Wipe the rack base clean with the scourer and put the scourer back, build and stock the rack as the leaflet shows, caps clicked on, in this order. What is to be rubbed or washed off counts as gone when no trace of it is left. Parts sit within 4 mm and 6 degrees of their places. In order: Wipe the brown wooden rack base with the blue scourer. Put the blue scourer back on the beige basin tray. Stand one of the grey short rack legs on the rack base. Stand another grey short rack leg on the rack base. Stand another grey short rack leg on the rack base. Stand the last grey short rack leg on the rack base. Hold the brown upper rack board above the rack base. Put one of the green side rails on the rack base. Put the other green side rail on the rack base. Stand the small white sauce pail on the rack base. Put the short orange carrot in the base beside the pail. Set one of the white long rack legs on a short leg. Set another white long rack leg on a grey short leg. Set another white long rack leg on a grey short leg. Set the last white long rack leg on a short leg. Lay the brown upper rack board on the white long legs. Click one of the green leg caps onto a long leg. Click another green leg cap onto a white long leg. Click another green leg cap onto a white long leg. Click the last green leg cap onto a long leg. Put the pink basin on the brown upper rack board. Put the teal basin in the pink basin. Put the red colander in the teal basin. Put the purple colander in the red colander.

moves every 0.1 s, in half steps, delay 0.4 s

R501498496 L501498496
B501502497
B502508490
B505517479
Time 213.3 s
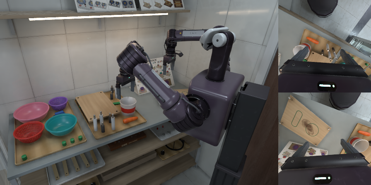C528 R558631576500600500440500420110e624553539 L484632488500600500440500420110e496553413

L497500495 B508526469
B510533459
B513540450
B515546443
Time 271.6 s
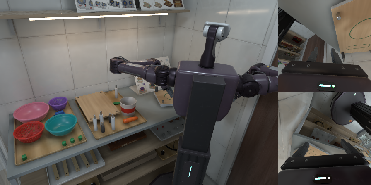C528 R660665531462591517459500409110e716586452 L563670555555582484528500596044e465602520

L398496457498518500500
L410496463498516502500e496490452
L422496470498514502500e497470466
L426496469498512502500e501452469
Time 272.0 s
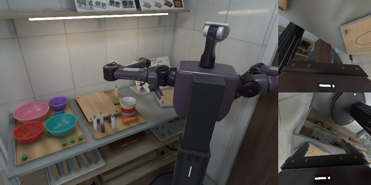C528 R660665531462591517459500409110e716586452 L540669545553582477540499592044e460605500

L421496466500514500500e503438467
L414496464500516500500e509426476
L405496461500516502500e514422481
L401496458500516502500e518426488
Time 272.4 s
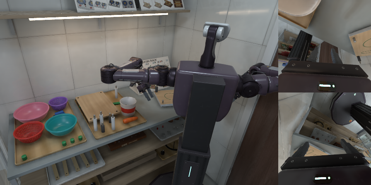C528 R660665531462591517459500409110e716586452 L522669538550582471549500587044e460599490

L398494457498516500500e520426500
L396494457498518500500e526422515
L399496459500518500500e531422528
L403498460500516502500e533428538
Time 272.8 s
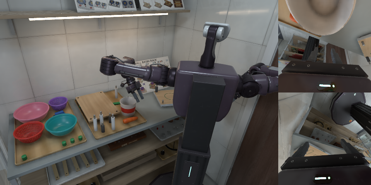C528 R660665531462591517459500409110e716586452 L501668529546582466559500580044e463583484

L417504465500514502500e530442545
L434510471500512500500e525462548
L434526471500512500500e516482552
L423544468500512502500e499510549
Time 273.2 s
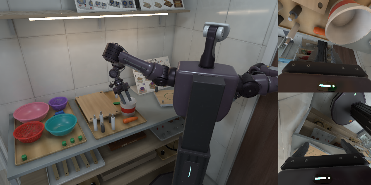C528 R660665531462591517459500409110e716586452 L479667521542582460569500572044e469566490

L425548467500512502500
L441542474500510502500
L466526483
L488508492
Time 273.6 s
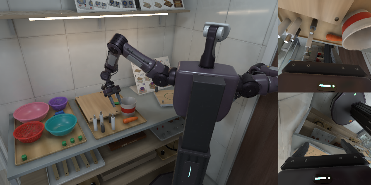C528 R661665531462591517459500409110e716586452 L463673514538582456575500566044e472562501

hold
hold
hold
hold
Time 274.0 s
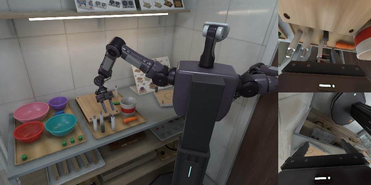C528 R660665531462591517459500409110e716586452 L454679511536582455578501562044e470567505

L502500498
L503500497
hold
L503498497
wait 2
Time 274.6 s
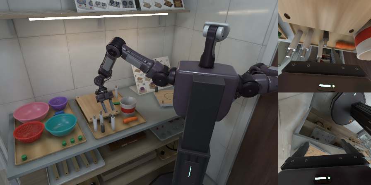C528 R660665531462591517459500409110e716586452 L455679511535582455578501562044e470566505

L505526495502502498500
L507552494
L505562495
L500560498
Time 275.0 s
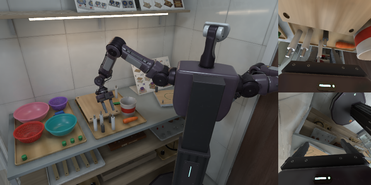C528 R660665531462591517459500409110e716586452 L455679511535582455578501562044e470566504

L500548498
L500534498500500502460
L502516498500500502460
L503504497502500500460
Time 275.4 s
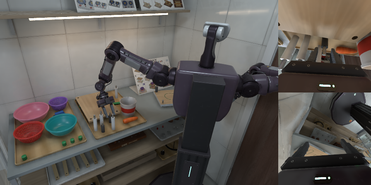C528 R660665531462591517459500409110e716586452 L456692510536582455579500562044e466575506

hold
L502498498500500500471
hold
hold
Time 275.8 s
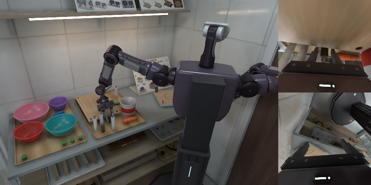C528 R660665531462591517459500409110e716586452 L456697510536582455579500562029e465578507

hold
hold
hold
hold
L502466500
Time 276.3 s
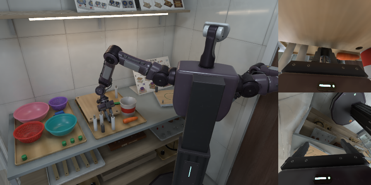C528 R660665531462591517459500409110e716586452 L456697510536582455579500562023e465578507

L507434503500498500500
L528416514500492500500
L549414528500488500500
L560414538500486500500
L564418541500484498500
L571430546500480498500
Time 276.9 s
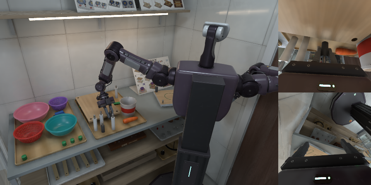C528 R660665531462591517459500409110e716586452 L458685512537582456577500564023e468570504

L579446552500478498500
L586466557500478498500
L591482560500478498500
L591492562500476498500
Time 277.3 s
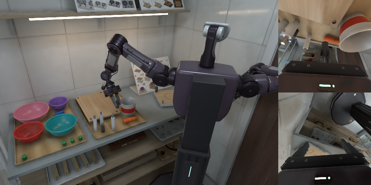C528 R660665531462591517459500409110e716586452 L472668522541582461569500573023e473560497

L592498564502476500500
L592500564502476500500
L594500563500476500500
L592502564500474500500
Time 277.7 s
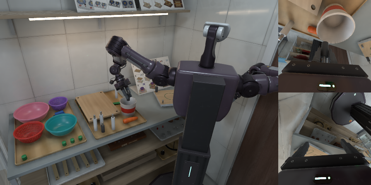C528 R660665531462591517459500409110e716586452 L492663535548582468555500583023e470565493

L592504564502474500500
L592504564502476500500
L592506564502476500500
L590508564500476498500
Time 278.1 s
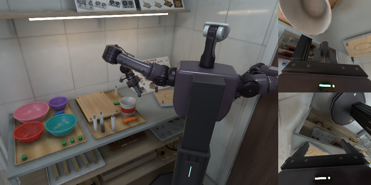C528 R660665531462591517459500409110e716586452 L512663550553582477539500592023e464576495

L589508562500476498500
L589508562502474500500
L589508562502474502500
L589508562500476500500
